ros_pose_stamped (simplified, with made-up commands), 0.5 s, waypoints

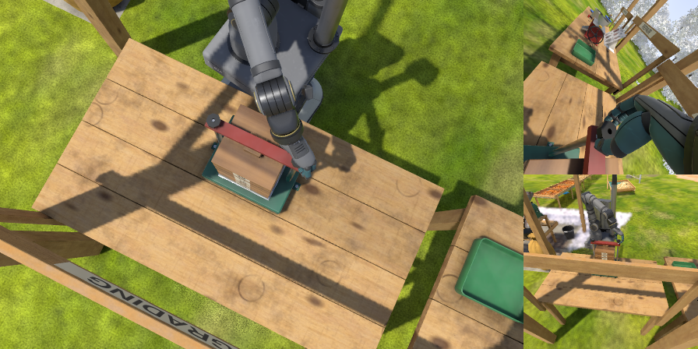R 307 307 361, 1 -1 -100, 39 92 0, 27, tips 12 18 104, 18 58 105, 3 58 106. Base. Camera 501 324 1276, -13 -7 -99, -58 82 1
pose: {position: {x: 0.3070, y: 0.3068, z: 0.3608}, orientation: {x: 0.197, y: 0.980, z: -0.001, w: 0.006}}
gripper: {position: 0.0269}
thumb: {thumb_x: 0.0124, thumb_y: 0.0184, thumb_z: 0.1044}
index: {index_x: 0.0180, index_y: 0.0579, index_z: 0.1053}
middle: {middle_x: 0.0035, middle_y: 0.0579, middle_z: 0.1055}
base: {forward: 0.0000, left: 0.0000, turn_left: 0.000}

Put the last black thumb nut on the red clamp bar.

pose: {position: {x: 0.3070, y: 0.3068, z: 0.3543}, orientation: {x: 0.197, y: 0.980, z: -0.002, w: 0.006}}
gripper: {position: 0.0278}
thumb: {thumb_x: 0.0124, thumb_y: 0.0174, thumb_z: 0.1046}
index: {index_x: 0.0174, index_y: 0.0591, index_z: 0.1051}
middle: {middle_x: 0.0034, middle_y: 0.0591, middle_z: 0.1056}
base: {forward: 0.0000, left: 0.0001, turn_left: 0.000}
